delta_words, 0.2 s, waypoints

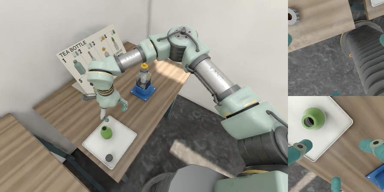R -126 535 311, 0 100 1, 36 -1 93, 84, tips 0 -50 146, 43 25 146, -43 25 146. L -197 371 -88, 0 100 0, 41 0 91, 142, tips 0 82 147, 71 -41 147, -71 -41 147. Base. Camera 682, 3 80 60, 100 -4 0

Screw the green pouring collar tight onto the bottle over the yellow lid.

R left 29 down 29 near 47 ccw 4 open 1t500500500i500500500m500500500 L right 0 tipaway 0 B500500500
